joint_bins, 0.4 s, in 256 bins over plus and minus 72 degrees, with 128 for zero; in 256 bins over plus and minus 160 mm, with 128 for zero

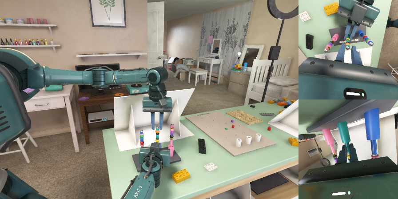R joints 51 15 -80 72 -36 9 -91, 539 130 82, 39 89 -22, -92 40 0, 10. L joints 78 26 -73 79 77 -99 122, 539 134 175, 0 0 -100, -95 31 0, 19. Torso joints 398. Base. Camera 359 -414 504, 24 91 -35, 96 -26 -1

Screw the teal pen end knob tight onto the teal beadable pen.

128 128 128 128 128 128 128 0 128 128 128 127 128 127 126 0 128 128 128 128
